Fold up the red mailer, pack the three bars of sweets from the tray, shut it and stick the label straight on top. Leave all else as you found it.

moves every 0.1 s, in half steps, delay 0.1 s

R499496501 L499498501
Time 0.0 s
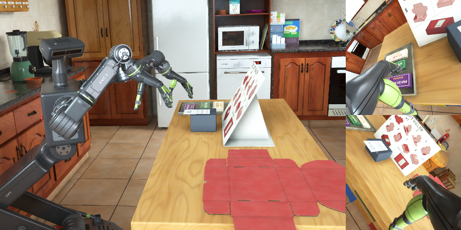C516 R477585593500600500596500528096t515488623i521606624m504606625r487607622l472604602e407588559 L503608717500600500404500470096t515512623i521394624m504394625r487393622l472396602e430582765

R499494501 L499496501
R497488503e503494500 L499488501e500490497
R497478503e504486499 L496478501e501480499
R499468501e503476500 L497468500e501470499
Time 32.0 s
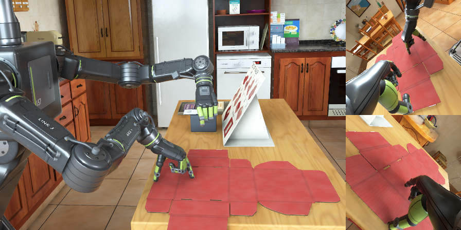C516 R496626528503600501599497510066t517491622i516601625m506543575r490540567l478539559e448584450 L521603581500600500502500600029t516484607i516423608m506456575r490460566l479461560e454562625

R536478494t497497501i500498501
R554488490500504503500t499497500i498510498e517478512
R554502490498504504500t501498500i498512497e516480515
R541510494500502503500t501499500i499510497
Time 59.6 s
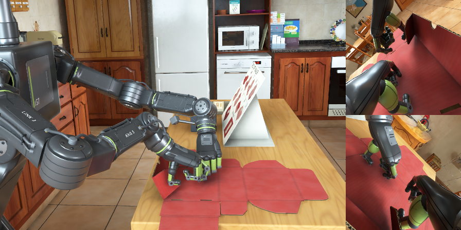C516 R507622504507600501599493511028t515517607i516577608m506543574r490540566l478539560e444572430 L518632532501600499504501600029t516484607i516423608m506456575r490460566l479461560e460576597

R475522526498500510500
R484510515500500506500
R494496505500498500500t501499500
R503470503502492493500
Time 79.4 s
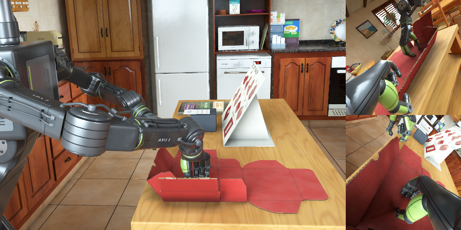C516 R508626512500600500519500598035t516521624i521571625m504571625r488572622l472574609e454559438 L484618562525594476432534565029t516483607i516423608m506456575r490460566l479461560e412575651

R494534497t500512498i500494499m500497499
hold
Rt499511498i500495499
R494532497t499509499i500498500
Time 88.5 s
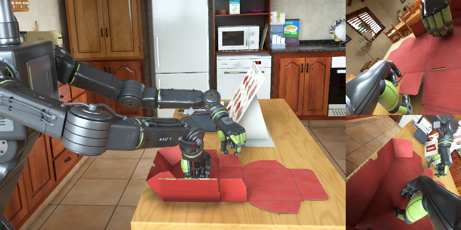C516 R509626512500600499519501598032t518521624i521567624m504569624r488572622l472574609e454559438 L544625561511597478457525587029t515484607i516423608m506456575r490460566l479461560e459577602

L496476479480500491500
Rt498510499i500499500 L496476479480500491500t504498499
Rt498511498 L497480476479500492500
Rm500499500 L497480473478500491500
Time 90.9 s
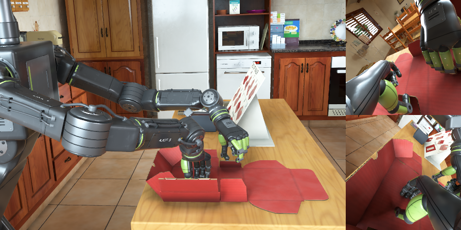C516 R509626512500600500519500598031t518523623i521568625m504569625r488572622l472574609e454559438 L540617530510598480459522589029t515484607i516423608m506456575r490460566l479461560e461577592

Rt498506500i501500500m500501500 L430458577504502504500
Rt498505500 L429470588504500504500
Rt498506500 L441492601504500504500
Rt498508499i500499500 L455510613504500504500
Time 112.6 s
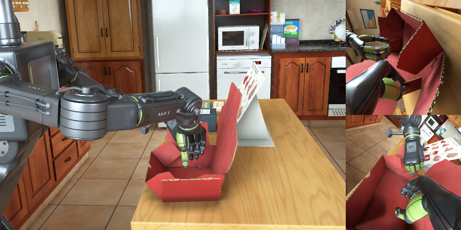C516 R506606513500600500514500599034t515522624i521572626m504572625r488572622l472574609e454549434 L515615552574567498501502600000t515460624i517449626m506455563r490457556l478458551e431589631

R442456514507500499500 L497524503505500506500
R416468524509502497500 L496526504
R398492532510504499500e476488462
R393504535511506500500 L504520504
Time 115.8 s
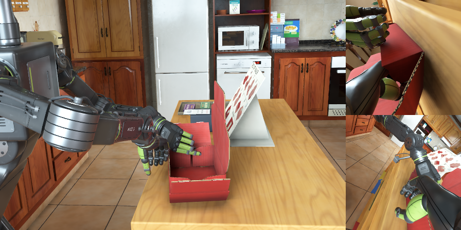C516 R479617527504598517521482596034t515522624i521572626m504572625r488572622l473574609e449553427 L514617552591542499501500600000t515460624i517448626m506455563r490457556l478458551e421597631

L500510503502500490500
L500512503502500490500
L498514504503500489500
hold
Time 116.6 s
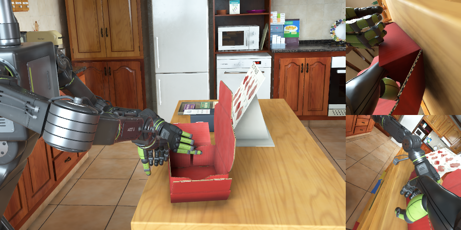C516 R479617527504598517521482596034t515522624i521572626m504572625r488572622l473575609e449553427 L515616552593536499501500600000t516460624i517449626m506455563r490457556l478458551e419599629

R486498485500492500500
R481498468503488500500l500499500 L496516501502496493500
R483498447506488500500l501499500 L496516501502494493500
R490498416514494498500
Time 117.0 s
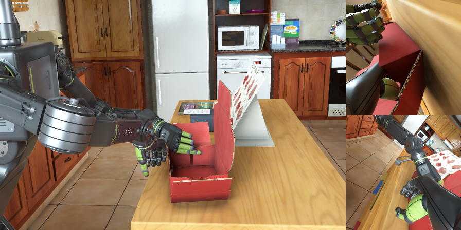C516 R476617524504598518516482597034t515522624i521572626m504572625r488572622l471575609e446553424 L515616552593536500499501600000t516460624i517448626m506455563r490457556l478458551e418600629

R499496391521500496500 L496516498504494493500
R503498374524502497500l501500500e391532424
R504500370524504497500e393524438 L496516498502494493500
R506500371524504497500e404516453 L497516500502494493500
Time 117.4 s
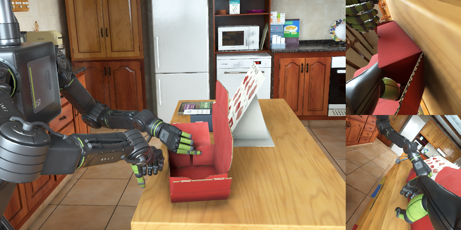C516 R475617502505595531513468594034t515522624i521572626m504572625r488572622l472574609e427559408 L514616552593536503497500600000t516460624i517448626m506455563r490457556l478458551e417602627

R506500371526502495500e423510468 L496516501503494494500
R509502372530502494500e441514481 L497514503503494494500
R513506373534500495500e458532496 L499514501
R522508380537500496500e485556514 L499514501502496493500
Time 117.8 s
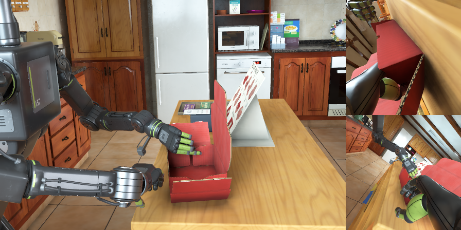C516 R476616475509586550513449585034t515522624i521572626m504572625r488572622l473574609e409562400 L514617552593536506494500600000t516460624i517448626m506455563r490457556l478458551e415604625

R535510394536498494500e513570532
R562508434524496497500e556574554 L497514503503496494500
R591506478511494498500e596564577
R595502505503492500500e610542586
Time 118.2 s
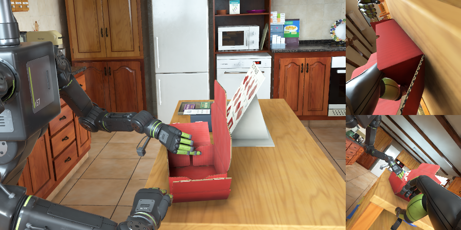C516 R485617453511570570510429570034t515522624i521572626m504572625r488572622l473574609e411575406 L514617551593536507493500600000t516460624i517448626m506455563r490457556l478458551e415604624

R580500513499492501500e608516586 Lt507467483
R565500513e598494578
R546500511499496501500e588476571
R528498509
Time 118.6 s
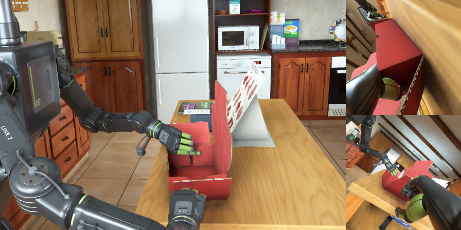C516 R502618454508569572507427568034t515522624i521572626m504572625r488572622l473574609e433580424 L514617551593536507492500600000t515460624i517448626m506455563r490457556l478458551e414605623

hold
R501498504
R499498501
hold
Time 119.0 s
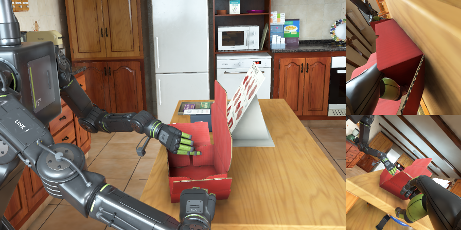C516 R506618455507569572506428569034t515522624i521572626m504572625r488572622l473574609e442577430 L514617551593536507492500600000t515460624i517448626m506455563r490457556l478458551e414605623

hold
R502490514
R508482526
R511472539
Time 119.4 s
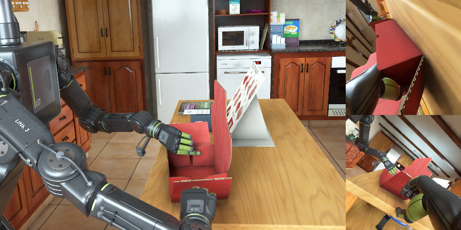C516 R507617456507569572506428569034t515522624i521572626m504572625r488572622l473574609e442577430 L514617551593536507492500600000t515460624i517448626m506455563r490457556l478458551e414605623

R517464550499498501500
R514458558496498501500
R508454564494500500500
R498456565492500500500
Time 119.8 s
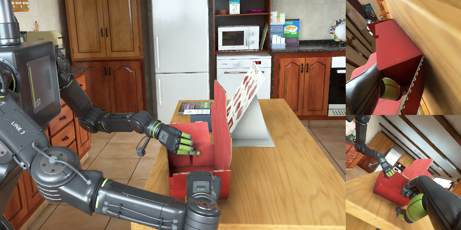C516 R510611465505571571506429570034t515522624i521572626m504572625r488572622l473574609e439578428 L514617551593536507492500600000t515460624i517448626m506455563r490457556l478458551e414605623

R494458563489500500500e484494477
R492462562487500501500e491488481
R494468561490500501500
R497484561493500501500
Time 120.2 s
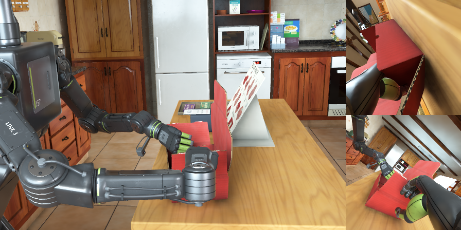C516 R510602479505576564506436576034t515522624i521572626m504571625r488572622l473574609e435577423 L514617551593536507492500600000t515460624i517448626m506455563r490457556l478458551e414605623

R497498561494500500500m500500501
R500514552492500497500
R503526544486500494500
R503528533483500491500
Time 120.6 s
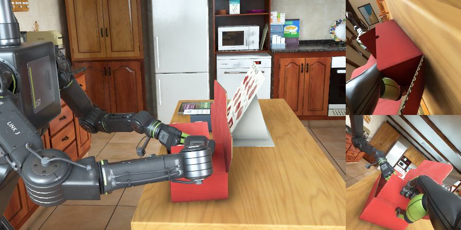C516 R510602490506580560506440580034t515522624i521570625m504572626r488572622l473574609e437578425 L514617551593536507492500600000t516460624i517449626m506455563r490457556l478458551e414605623

R502526520482502489500
R503518509481504488500
R503512506479504489500
R501508504480502491500i500499500e503482492
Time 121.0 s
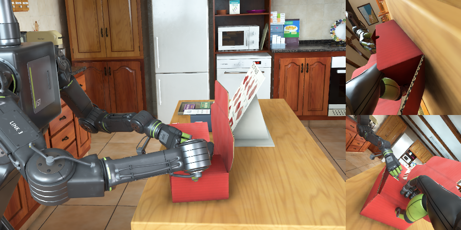C516 R511607495512587548503451587035t515522624i521573626m504571626r488572622l473574609e437578425 L514617552593536508492500600000t516460624i517449626m506455563r490457556l478458551e414605623

R500510506480502491500
R501510504479502489500
R501510504481502488500
R500508503483500488500i500498499
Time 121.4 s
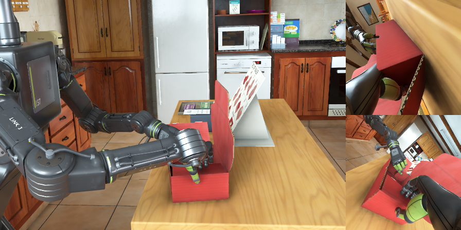C516 R512610495519592535501464593035t515522624i521573626m504571626r488572622l473574609e438574424 L514617552593536508492500600000t516460624i517449626m506455563r490457556l478458551e414605623

R500510503483500488500m500500499
R500510503484500485500i500497499
R500512503484500485500i500497500
R500516503484502485500
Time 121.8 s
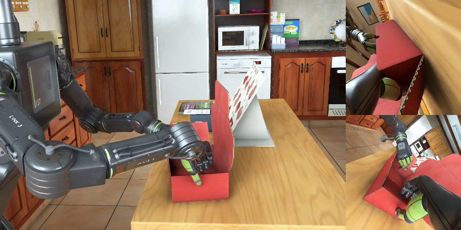C516 R512612495528593523499476597034t515522624i521572625m504571625r488572622l473574609e438572423 L514617552593536508492500600000t516460624i517449626m506455563r490457556l478458551e414605623

R500520503485500487500
R499524501486500488500
R497526503488500487500
R496528501489500485500
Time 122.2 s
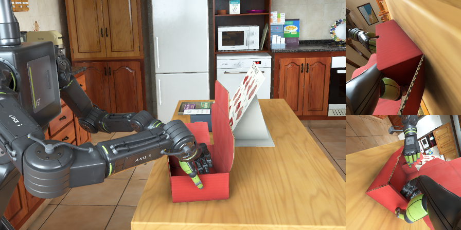C516 R513615496538592513497487599034t515522624i521571625m504571625r488572622l473574609e437572422 L514617552593536508492500600000t516460624i517449626m506455563r490457556l478458551e414605623

R496528501491500487500
R494524503492500488500i500498500
R496516501493500490500
R497508500
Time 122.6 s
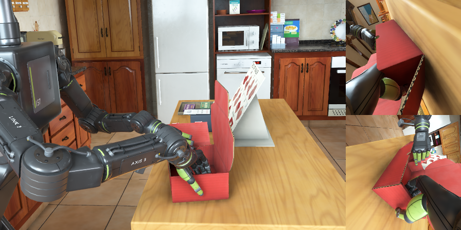C516 R513621496547588507496494600034t515522624i521572625m504571625r488572622l473574609e436574422 L514617552593536508492500600000t516460624i517449626m506455563r490457556l478458551e414605623

hold
hold
hold
R499500499t500504500i500499500m500496500r500495500l500496500 Lt506467483
R500500497i500501500
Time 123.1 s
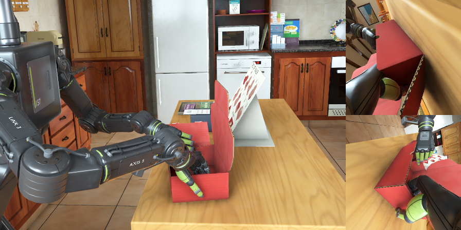C516 R513622496549587505496496600034t515523624i521572625m504571625r488572622l473574609e436574421 L514617552593536508492500600000t516460624i517449626m506455563r490457556l478458551e414605623

R502500496t500504500m500496500r500495500l500496500
R502500496t500503500m500501500r500495500l500495500
R500500494t500503500r500495500l500495500
R502500493t500503500r500499500l500495500e503492497
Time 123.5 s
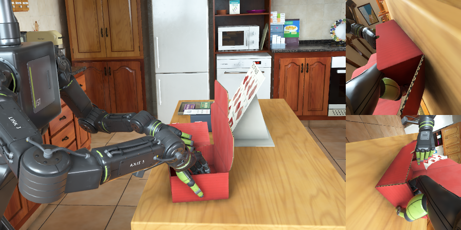C516 R513622495549587505496496600029t515527624i521573625m504570625r488566622l473568610e436574421 L514617552593536508492500600000t515460624i517449626m506455563r490457556l478458551e414605623

R503500492499500501500t500503500r500500499l500494500
R503500492t500503500l500494500
R503500492500500500500t500503500l500494500
R505502490i500497500l500506499
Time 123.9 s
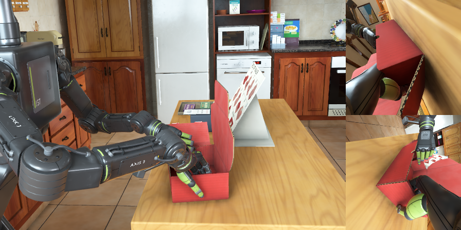C516 R514622495548587505495496600026t516531624i521573625m504571625r488568622l473562610e436573421 L514617552593536508492500600000t515460624i517449626m506455563r490457556l478458551e414605623

R505502487500500500500t501512496i500492499m500496499r500498499l500507499
Rt502523490i499485496m500492497r500496499
R505502490t503528487i499481495m500489497r500495499
R505502490t503525488l500499500
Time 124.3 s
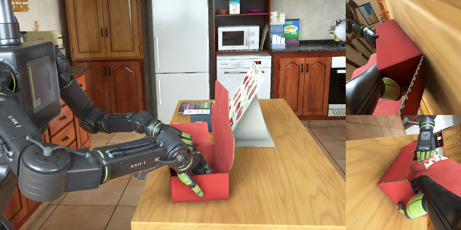C516 R514622494548587506494496600020t516537623i521573625m504571625r487568622l473568609e436573421 L514617552593536508491500600000t515460624i517449626m506455563r490457556l478458551e414605622

Rt503525488i500480495m501489497
Rr501494498
Rl500498500
Rl500499500
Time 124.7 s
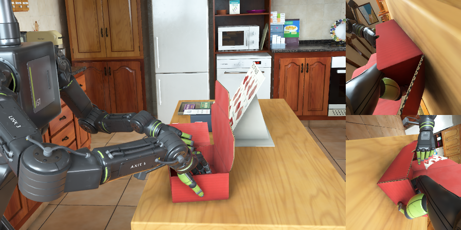C516 R514622494548587507494496600019t516537622i521572625m504571625r488568621l473567609e436573421 L514617552593536508491500600000t515460624i517449626m506455563r490457556l478458551e414605622

hold
hold
R503500492503502500500
R503498489506502500500
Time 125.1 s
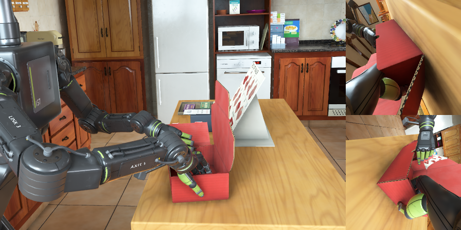C516 R514622494548587507494495600019t516537622i521572625m505571625r488568621l473566609e436573421 L514617552593536508491500600000t515460624i517449626m506455563r490457556l478458551e414605622

R505498490508504500500
R503498492510504499500t502524489i499482495m500489497r500495499l500499500
R502496493511502500500
R503496494511502500500
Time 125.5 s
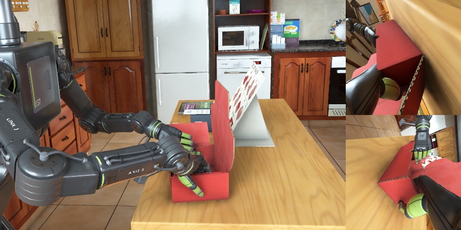C516 R514623493548587513494489599010t516541621i521566624m505566624r488567621l473567609e434575420 L514617552593536508492500600000t515460624i517449626m506455563r490457556l478458551e414605623

R503494497508502500500t502522490m500491498r500495499l500497500
R500494500506502500500r500495499l500495499
hold
R501496499503502500500t503522490i499490497m500493497r500495499
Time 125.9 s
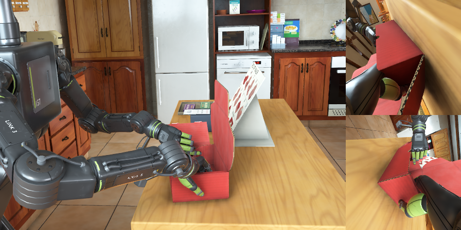C516 R514623493548586517494484599004t516543621i521561623m505563624r488565621l473568609e433577420 L514617552593536508492500600000t515460624i517449626m506455563r490457556l478458551e414605623

Rr500495499
Rm500492497
Rr500494498
hold
Rt503520491i500491497
R500498500501502499500t502516493i500493498m500493498
R500500500500502497500t502514495i500495499m500494498r501495499
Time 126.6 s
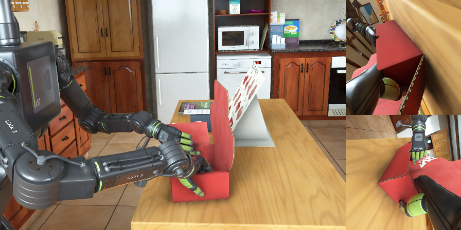C516 R514623493547586517494484598004t515543622i521561624m504563624r487565621l473568609e433577420 L514617552593535508492500600000t515460624i517449626m506455563r490457556l478458551e414605623

R500504500497502494500t502512495i500496499
R500508500497502494500t502511496m500495498l501496500
R500512500497502494500t501510496i500497499
R499514501496502493500t501509497
